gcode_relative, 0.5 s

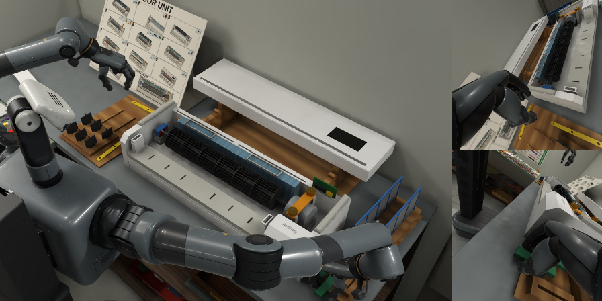R 325 -600 28, -11 5 -99, 24 97 3, 32, tips 17 22 123, 26 71 125, 6 71 125, -13 40 66. L 515 209 255, 3 0 -100, -66 75 -2, 35, tips 17 -21 124, 26 -73 125, 6 -73 124, -13 -41 66. Base. Camera -378 -718 1165, 62 37 -69, 51 -86 0

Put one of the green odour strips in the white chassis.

T1 G91 G1 X-0.1 Y0.2 Z-0.9 A0.0 B0.0 C0.0 S21.5
T1 M100 (thumb) -0.1 4.7 0.0
T1 M100 (index) -0.4 -5.0 0.0
T1 M100 (middle) 0.0 -6.4 0.1
T2 G91 G1 X0.0 Y0.0 Z0.0 A0.0 B0.0 C0.0 S35.6
